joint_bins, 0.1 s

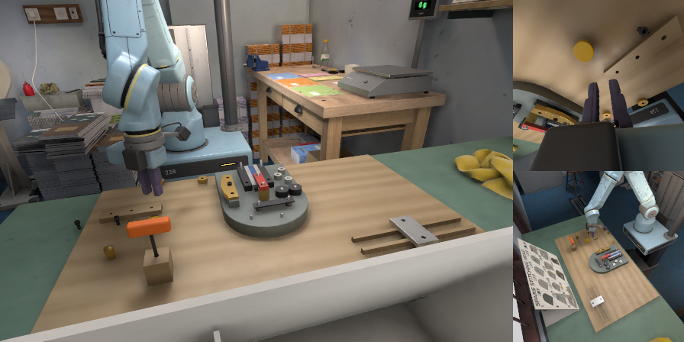R joints 14 29 11 117 -20 41 24, 503 -46 80, 1 0 -100, -53 -85 0, 15. Torso joints 506. Camera 1021 46 349, -88 19 -44, 23 97 -4

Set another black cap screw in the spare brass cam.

142 131 136 126 120 129 92 52 128
